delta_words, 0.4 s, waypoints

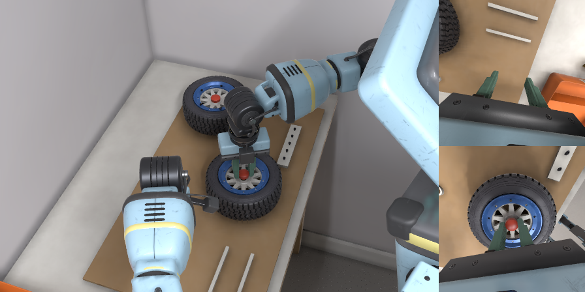R 20 986 820, -1 100 -1, 99 1 16, 25. L -129 930 594, 0 100 -1, -33 -1 -94, 57. Base. Camera 1078, -3 74 68, 100 4 0

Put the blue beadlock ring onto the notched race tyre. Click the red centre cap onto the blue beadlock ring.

R down 13 close 25 B500500500
